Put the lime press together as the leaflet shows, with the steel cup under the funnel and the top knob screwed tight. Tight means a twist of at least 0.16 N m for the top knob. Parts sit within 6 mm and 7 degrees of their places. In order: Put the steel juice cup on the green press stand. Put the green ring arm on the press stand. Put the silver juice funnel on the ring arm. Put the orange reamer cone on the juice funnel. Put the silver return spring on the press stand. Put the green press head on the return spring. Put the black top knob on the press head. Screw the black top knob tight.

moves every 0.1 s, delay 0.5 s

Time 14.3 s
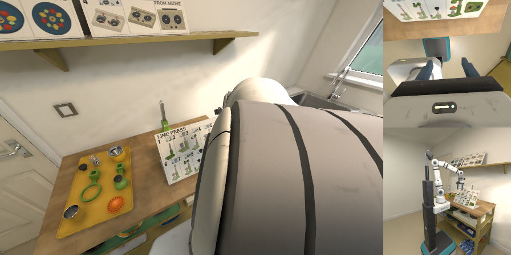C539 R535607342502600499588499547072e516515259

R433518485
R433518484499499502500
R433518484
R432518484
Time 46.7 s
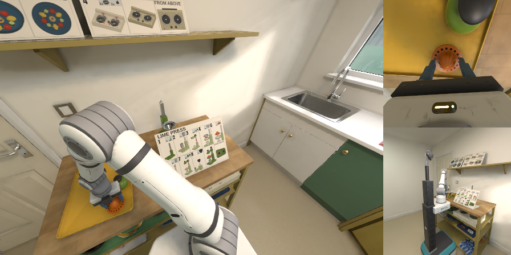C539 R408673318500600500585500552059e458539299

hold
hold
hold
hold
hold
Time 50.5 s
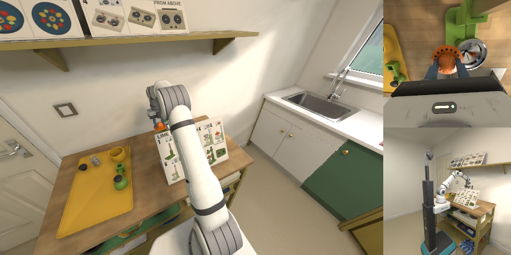C539 R451633423500600500586500551042e489546343

R508510504501500500500
R503510502
R500509500
R500508500
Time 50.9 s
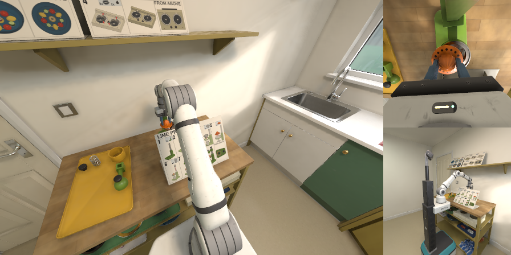C539 R461633430499600501586501551042e493546346

R500505500
hold
hold
hold
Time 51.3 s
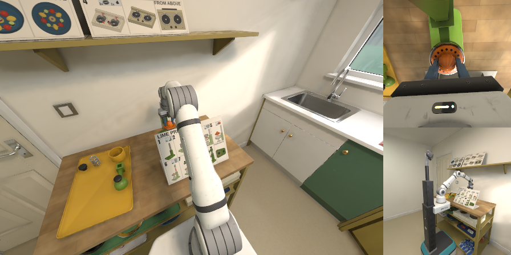C539 R464637431499600502586500551042e495548347

R500500499500500500510
R500500499500500500509
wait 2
R500499500
hold
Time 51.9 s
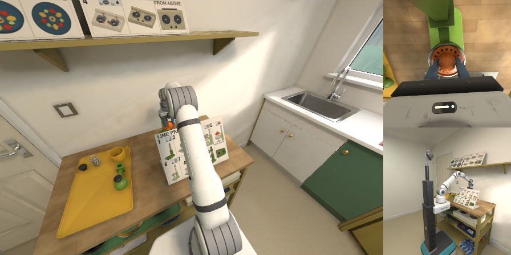C539 R464639431499600502586500551042e495548348

hold
R500500500
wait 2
R500485500
R497470498
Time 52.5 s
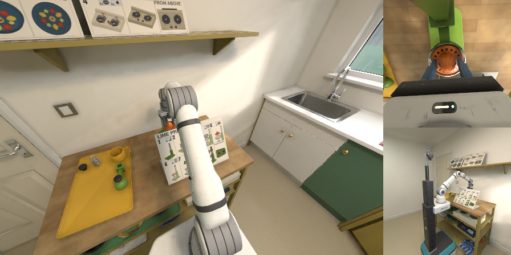C539 R464639431499600502586500551051e495548348

R483465488
R465475477
R449490470501499501500
R442502469502499501504
R441511468504500502500
R440514469505500503500
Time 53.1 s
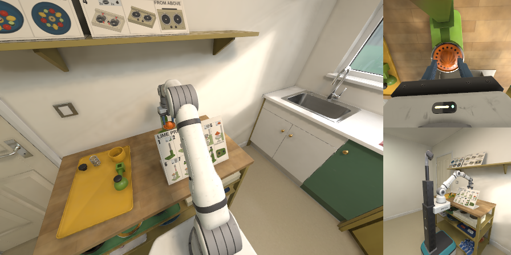C539 R463632431499600502586500551051e495547346

R439516469505500504500
R439516470505500504500
R440517470505500504500
R440516470506500504500
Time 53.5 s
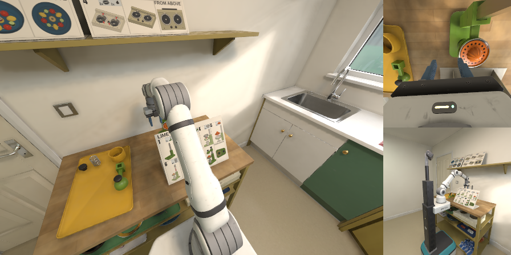C539 R443628419498600504586499552055e488543339

R440516470506500504500
R439516470506500504500
R439515470505500504500
R440516470505500504500
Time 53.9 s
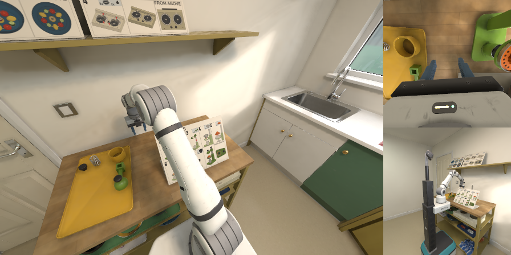C539 R418635407494599512586499552055e477543333

R440516470506500504500
R440516470506499504500
R442515471505499504500
R447514473505500503500
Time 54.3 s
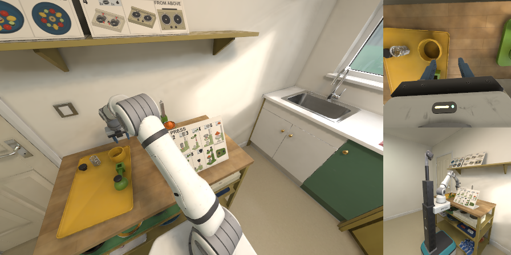C539 R394642395489597520586499551055e466547327

R457511479504500503500
R468508484503500502500
R484504492
R495501497
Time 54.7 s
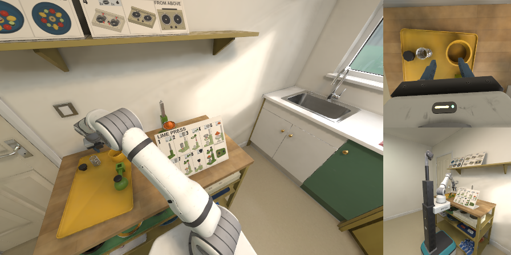C539 R372647385485595526586499552055e453555321

R500499500
hold
hold
R497513507500500501500
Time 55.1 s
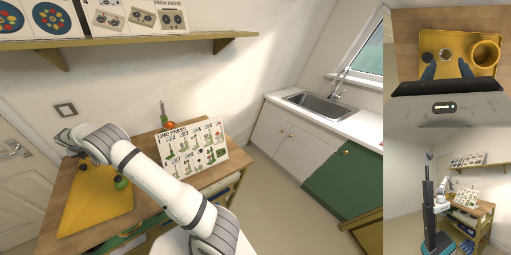C539 R353653375482593532586499551055e443565317

R494525513
R494531515
R494524510
R498513505
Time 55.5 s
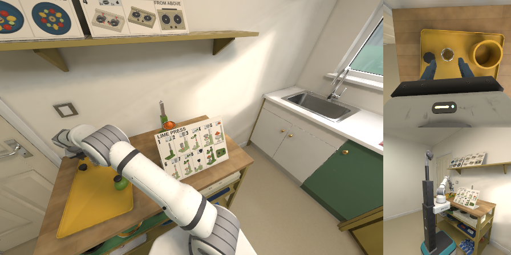C539 R353653375481593532586499552055e442566316

hold
hold
R500499500500500501481
hold
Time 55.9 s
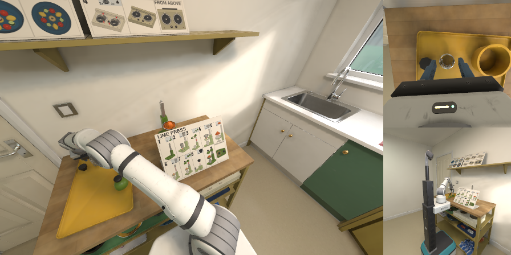C539 R351662379481593532586500551055e440573319

hold
hold
hold
hold
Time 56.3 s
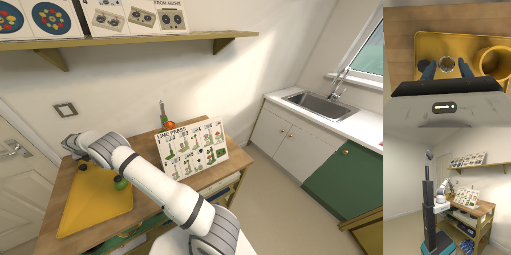C539 R350664380481593532586500552055e438576320

hold
hold
R501484500
R505469502
